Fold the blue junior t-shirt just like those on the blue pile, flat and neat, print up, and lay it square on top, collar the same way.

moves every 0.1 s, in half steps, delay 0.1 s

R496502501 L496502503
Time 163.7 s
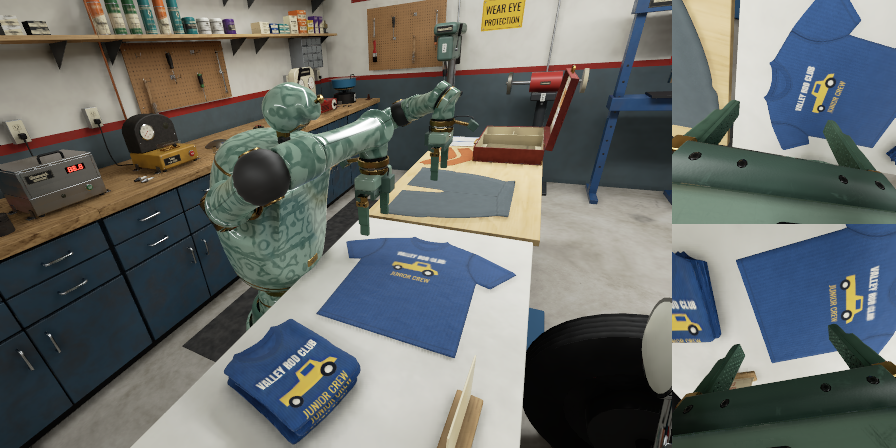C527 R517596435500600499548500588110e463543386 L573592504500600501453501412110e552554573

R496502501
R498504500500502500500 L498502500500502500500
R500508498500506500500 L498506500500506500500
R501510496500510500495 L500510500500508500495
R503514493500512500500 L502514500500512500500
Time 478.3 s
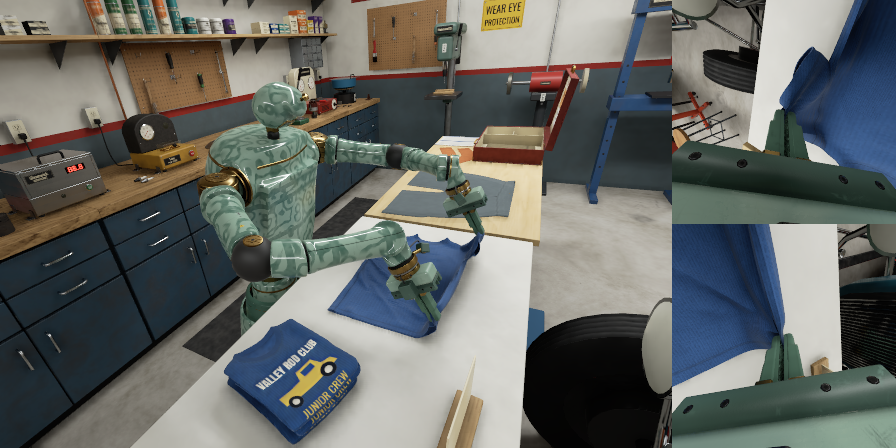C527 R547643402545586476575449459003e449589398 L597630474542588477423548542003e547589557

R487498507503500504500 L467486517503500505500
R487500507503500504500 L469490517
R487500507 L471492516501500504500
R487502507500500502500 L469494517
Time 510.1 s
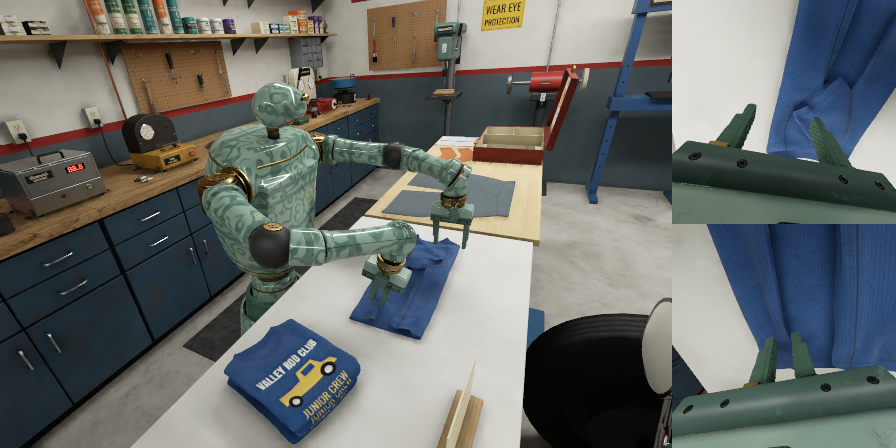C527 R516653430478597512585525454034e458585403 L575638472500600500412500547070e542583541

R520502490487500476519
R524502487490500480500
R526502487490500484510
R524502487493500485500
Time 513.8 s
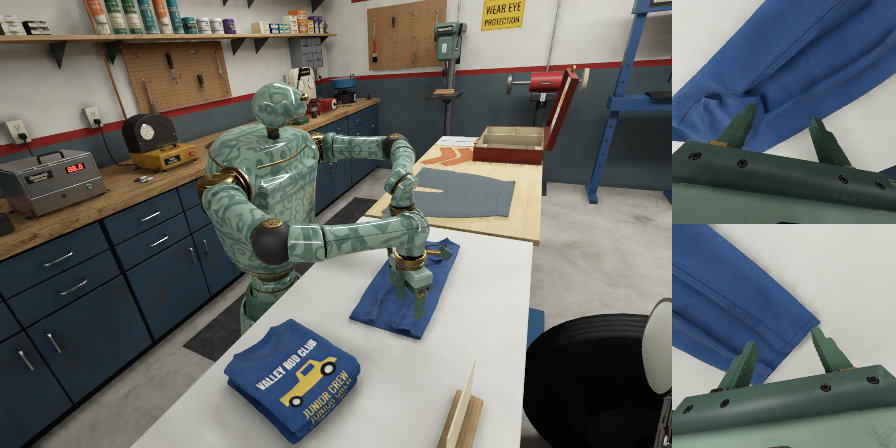C527 R534644414501600503534502406070e459583404 L538640466504600500403503477070e542576540

R501508494500538502500 L453504491498468500500
R501508494502536502500 L455506491498468500500
R501506494502536500500 L459506490500472498500
R501506494500534500500 L461506490500476498500
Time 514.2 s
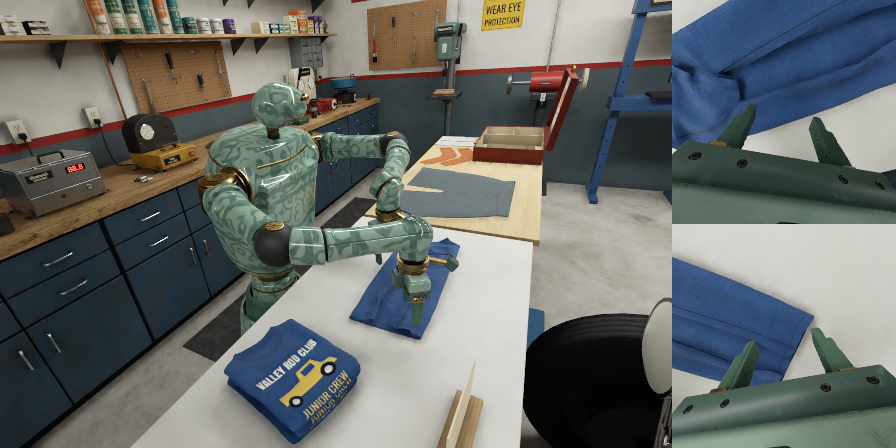C527 R535646412500600503506503400070e460585404 L529641463504600500411504454070e540574536

R501506494500532500500 L461508490498476500500
R499506496500532500500 L461512490498474500500
R499506496500530500500 L461514488500472498500
R499504496500528500500 L459512488500470498500
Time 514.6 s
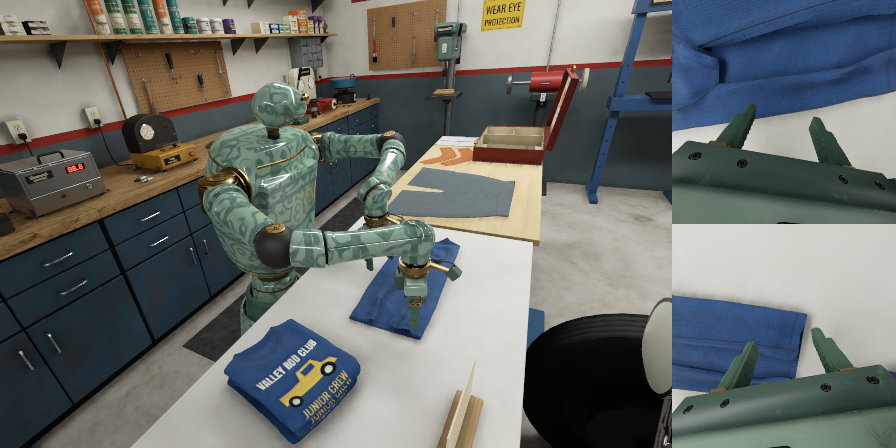C527 R536647410501600503481504402070e460586405 L521643460505600500422504438070e537572531

R499504496502526500500 L461514490500470498500
R500504498502524500500 L463516489498472498500
R498504498500520500500 L465514489498474500500
R498504498500516500500 L467512490498474500500
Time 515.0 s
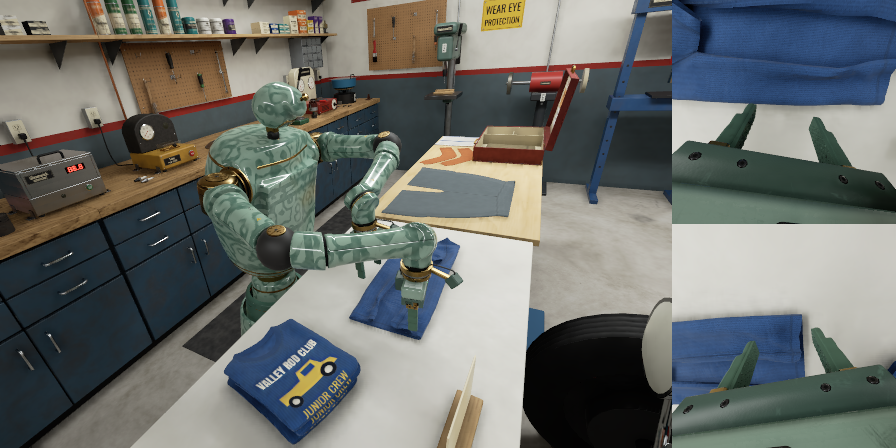C527 R537648409502600504463505407070e460588405 L513646458507600501438505422070e532571525

R498502498500514500500 L474512493500478498500
R496502501500512500500 L478510494500482498500
R496502501500508500500 L483508495500488500500
L487504499498492500500
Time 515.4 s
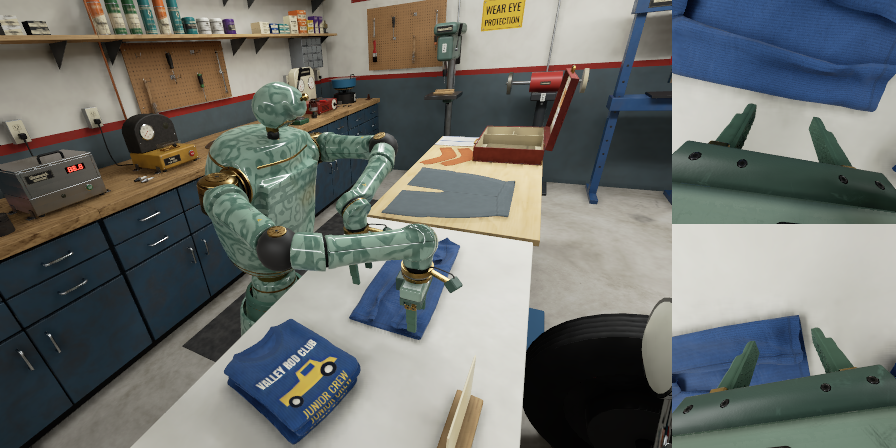C527 R537648408502600504453505412070e461588405 L508648456507600501451505413070e529570521

L494502501
hold
hold
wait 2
R495500505 B500499500
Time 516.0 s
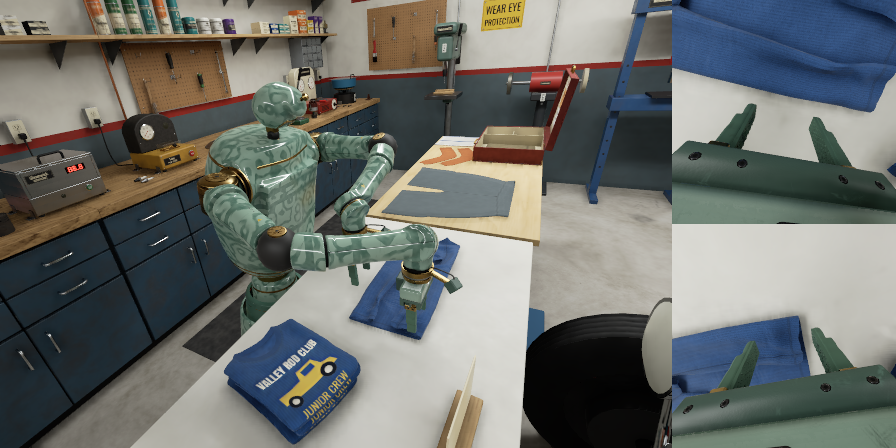C527 R537648408502600504453504412070e461588405 L507648455507600501453504412070e528570520

R496500509 B501498500
R496500511 B502496500
R497502515 B503494500
R497502517500502500500 B503492501
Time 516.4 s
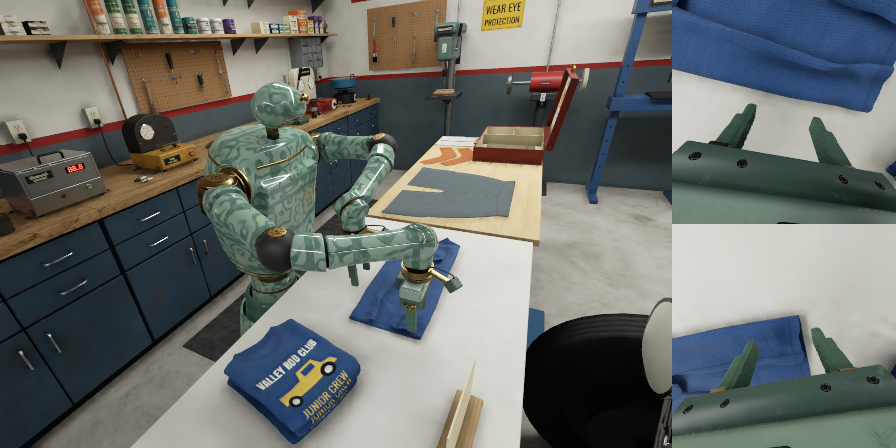C527 R537648408502600504453504412070e461588404 L507648454507600501453504412070e528570519

R496500519 B503491501
R497500525 B504490501
R497500527 B505489501
R499502527e523516524 L498502500 B505487501
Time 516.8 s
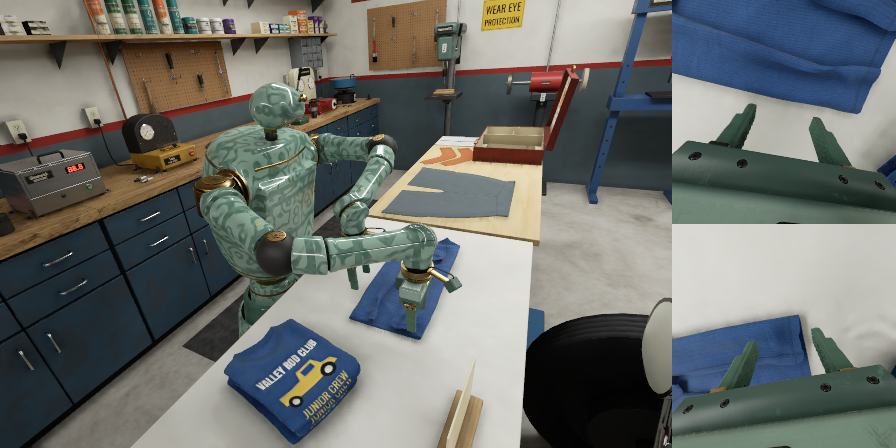C527 R537648408502600504452504412070e461589401 L507648450507600501453504412070e528570515

R498500529 B505486500
R496500531 B506486500
R496500531 B506486501
R499502533 B506485501
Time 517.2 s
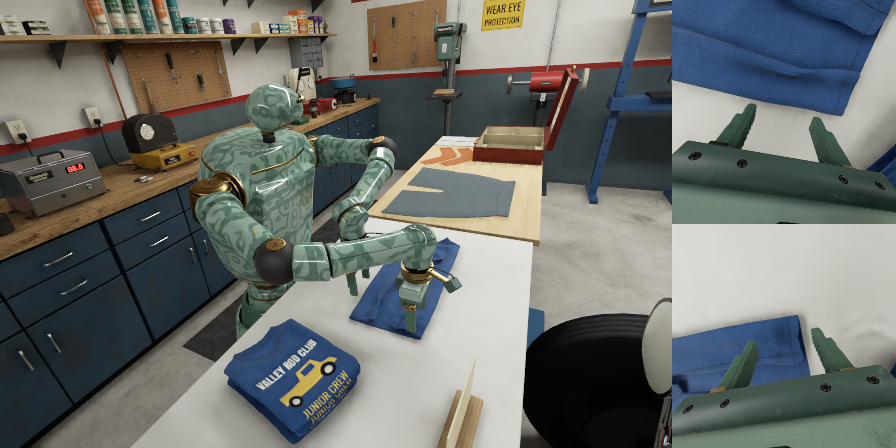C527 R537648408502600504452504412070e461590396 L506648443507600501453504412070e527570509

R499502533 B506485501
R498500531 B506485501
R498500531 B506485501
R498500529 B506486501
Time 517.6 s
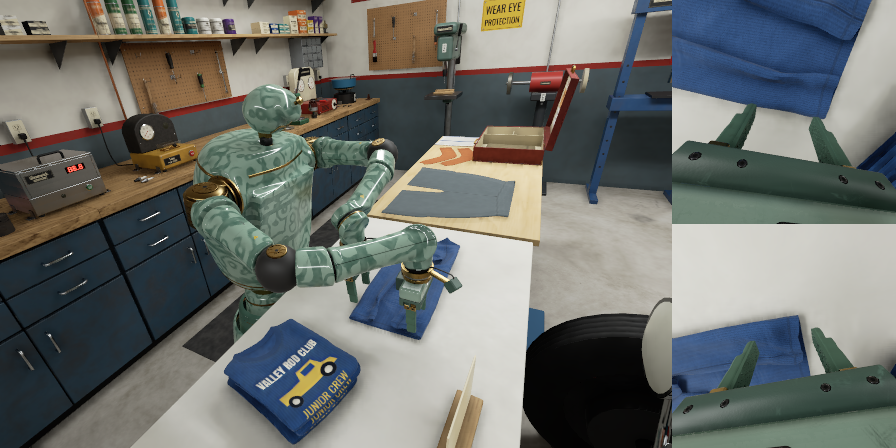C527 R537648408502600504453504412070e463590390 L505648437507600501453504412070e526570502

R501504524 B505488501
R509506523 B505489500
R514508520 B505489500
R510506516 B504490501
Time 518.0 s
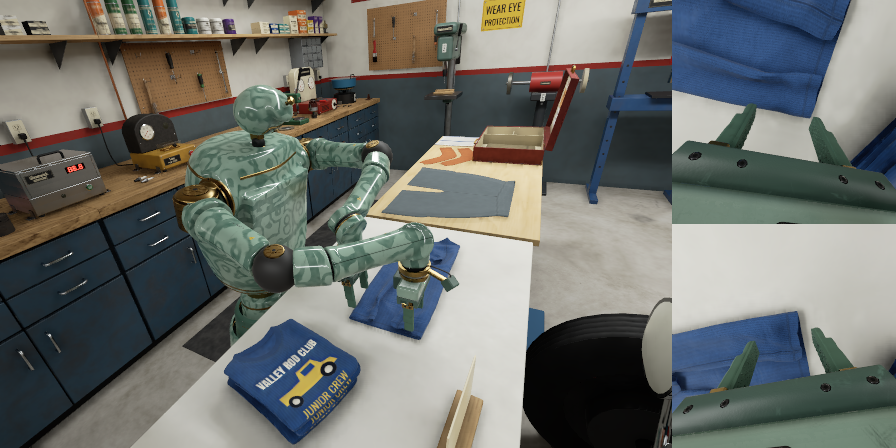C527 R536648408502600504453504412070e465591388 L504648431507600501454504411070e525572496

R499498516500502500500 B503491501
R497494517 B503492500
R500498512 B502494500
R499500506 B502496501
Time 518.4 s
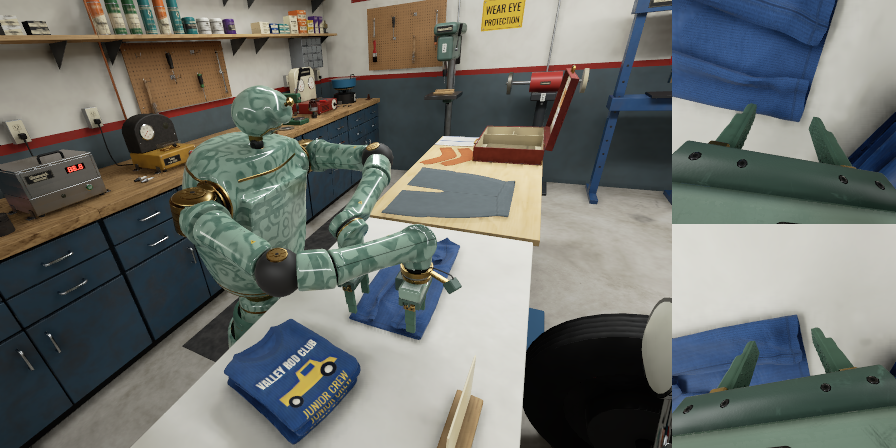C527 R537648407502600504452504412070e467592385 L504649427507600501454504411070e525572492

R497498507
hold
hold
hold
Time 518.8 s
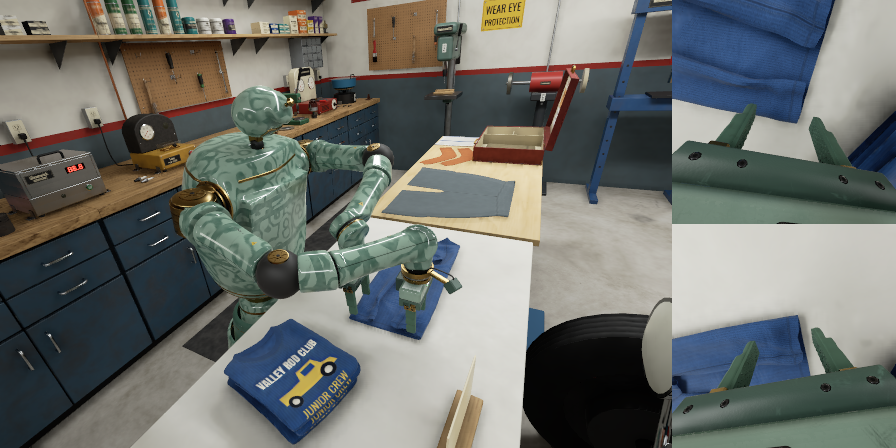C527 R537649408502600504452504412070e467592384 L505649427507600501454504411070e525572491

R498502500 L498504500
R498508500500500500497 L498508500500500500497
R498516500 L496516499
R498520500500500500497 L493522497500502500500
R498522500 L493524497
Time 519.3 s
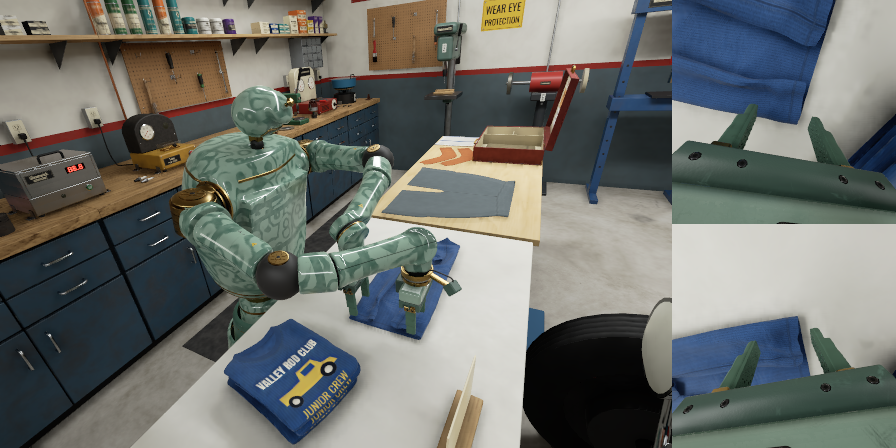C527 R537651408502600504452504412067e467593384 L504651426507600501454504411067e525574491

R498522500 L494522499500502500497
R498516502 L496518499
R498510502 L498512498
R500504500 L498504500
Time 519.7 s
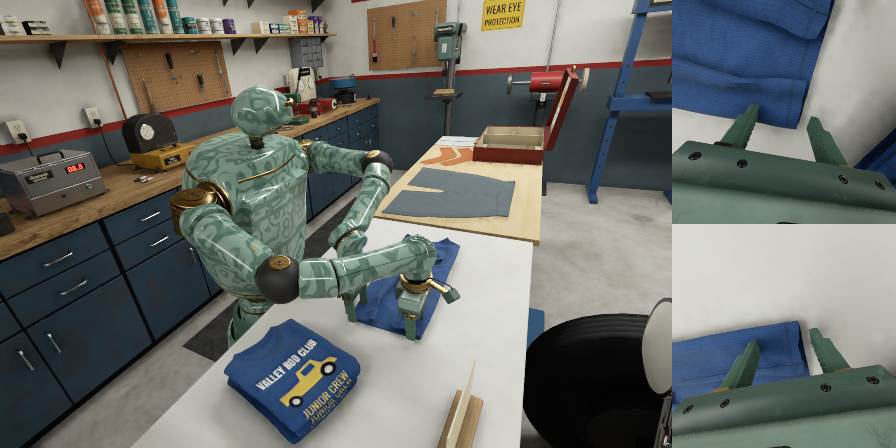C527 R537655408502600504452504412066e467595385 L503656426507600501453504412064e524577490

hold
hold
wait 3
R500498500 L502498500
hold
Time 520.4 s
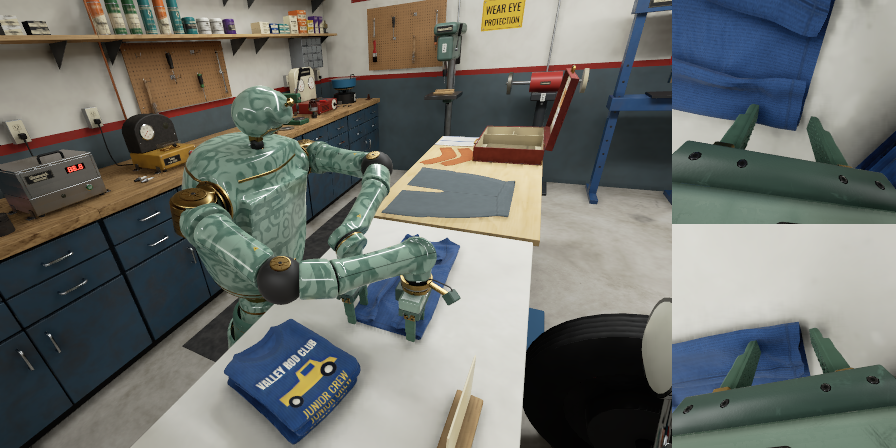C527 R537656408502600504452504412066e467596385 L503657426507600501453504412064e524578490

R500498500
hold
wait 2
R498502500 L498504500
R498506500 L498508500
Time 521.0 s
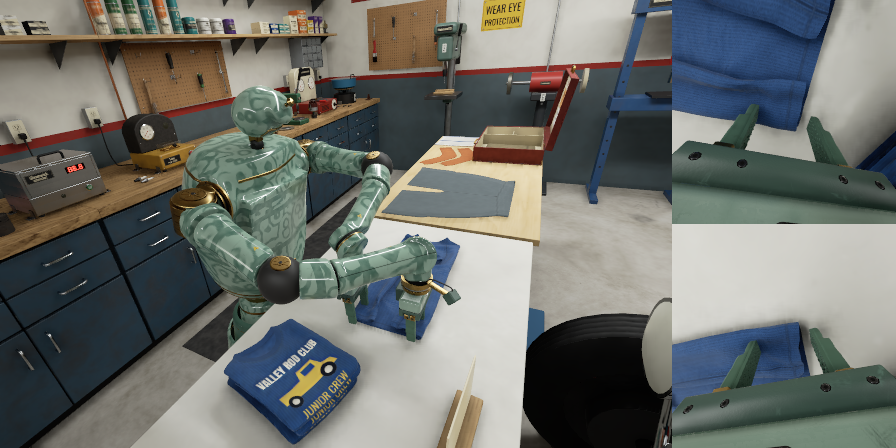C527 R537656408502600504452504412066e467596385 L503656426507600501453504412064e524578490

R498508500 L498510500
R498508500 L498508500
L498504500
R498502500 L498502500
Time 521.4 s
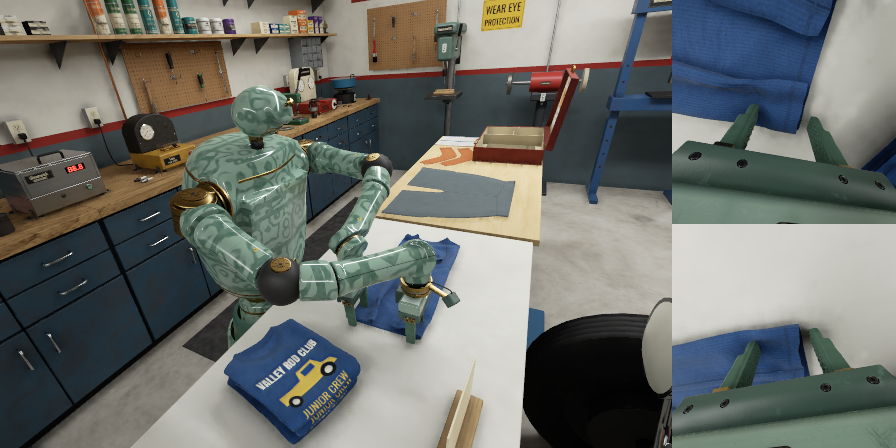C527 R537658408502600504452504412066e467597385 L503658426507600501453504412064e524579489

hold
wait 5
R500500502500500500496 L498500502500500500496
L500502502
R501500504500500500496 L501502504500500500496
